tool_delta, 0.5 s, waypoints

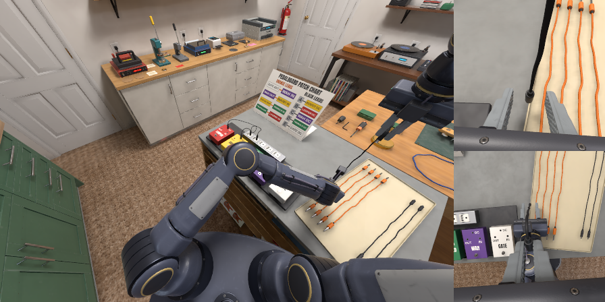R 416 274 291, 11 99 9, 65 0 -76, 10. L 451 619 317, 58 68 45, 61 0 -79, 40. Base. Camera 688, 0 77 64, 100 0 0

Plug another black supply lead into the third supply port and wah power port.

R500500500500500500490 L500500500500500500460 B500500500
